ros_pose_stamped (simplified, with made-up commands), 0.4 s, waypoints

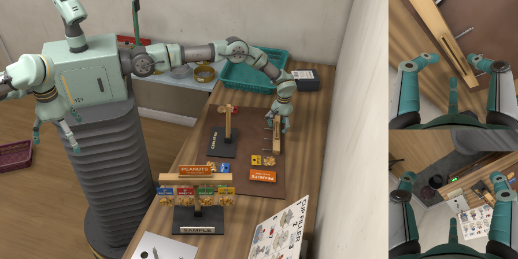R 379 -55 1244, 0 0 -100, 0 100 0, 142, tips 0 -82 147, 71 41 147, -71 41 147. L 97 800 839, 0 0 -100, -38 -92 0, 62, tips 0 39 147, 34 -19 147, -34 -19 147. Base. Camera 1219 217 1950, -73 11 -68, 20 98 -5
right_pose: {position: {x: 0.3791, y: -0.0546, z: 1.2437}, orientation: {x: 0.000, y: -1.000, z: 0.001, w: 0.001}}
right_gripper: {position: 0.1421}
right_thumb: {thumb_x: 0.0000, thumb_y: -0.0818, thumb_z: 0.1467}
right_index: {index_x: 0.0707, index_y: 0.0408, index_z: 0.1467}
right_middle: {middle_x: -0.0707, middle_y: 0.0408, middle_z: 0.1467}
left_pose: {position: {x: 0.0969, y: 0.8004, z: 0.8395}, orientation: {x: -0.981, y: 0.195, z: 0.001, w: 0.000}}
left_gripper: {position: 0.0617}
left_thumb: {thumb_x: 0.0000, thumb_y: 0.0388, thumb_z: 0.1466}
left_index: {index_x: 0.0339, index_y: -0.0195, index_z: 0.1467}
left_middle: {middle_x: -0.0336, middle_y: -0.0193, middle_z: 0.1467}
base: {forward: 0.0000, left: 0.0000, turn_left: 0.000}

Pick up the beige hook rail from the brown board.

right_pose: {position: {x: 0.3792, y: -0.0547, z: 1.2436}, orientation: {x: 0.000, y: -1.000, z: 0.000, w: 0.001}}
left_pose: {position: {x: 0.0972, y: 0.7982, z: 0.7943}, orientation: {x: -0.982, y: 0.191, z: 0.001, w: 0.000}}
left_thumb: {thumb_x: 0.0000, thumb_y: 0.0384, thumb_z: 0.1466}
left_index: {index_x: 0.0335, index_y: -0.0190, index_z: 0.1467}
left_middle: {middle_x: -0.0332, middle_y: -0.0192, middle_z: 0.1466}
